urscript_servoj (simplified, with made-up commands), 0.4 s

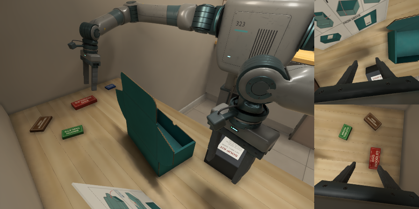R joints 107 84 -116 102 -96 68 -154, 531 -602 1006, 23 -2 -97, -13 -99 -1, 85. L joints 84 32 -86 109 -94 93 -117, 558 114 1028, -1 1 -100, -25 -97 0, 70. Torso joints 795. Base. Camera 871 137 1405, -63 -52 -57, -65 76 2
right: servoj([1.8625, 1.4735, -2.0250, 1.7831, -1.6746, 1.1927, -2.6825])
right: rq_move(86)
left: servoj([1.4693, 0.5500, -1.4941, 1.9081, -1.6434, 1.6267, -2.0369])
left: rq_move(116)
set_torso([0.795])
set_base([0.000, 0.000, 0.0000])

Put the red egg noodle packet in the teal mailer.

right: servoj([1.7565, 1.4849, -2.0450, 1.6644, -1.7134, 0.9114, -2.8038])
left: servoj([1.4690, 0.5515, -1.4940, 1.9087, -1.6435, 1.6265, -2.0375])
set_base([0.000, 0.000, 0.0001])
